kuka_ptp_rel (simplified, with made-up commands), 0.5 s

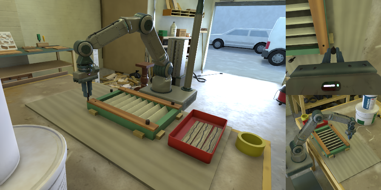R joints 2 35 -14 81 9 65 -109, 626 -114 125, 0 0 -100, 100 1 0, 16. Torso joints 503. Base. Camera 1097 546 463, -76 -52 -40, -58 81 4

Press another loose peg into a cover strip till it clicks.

PTP_REL {A1 -1.95, A2 -4.37, A3 -2.34, A4 9.69, A5 0.39, A6 -4.79, A7 -1.07}
GRIP(0.2)
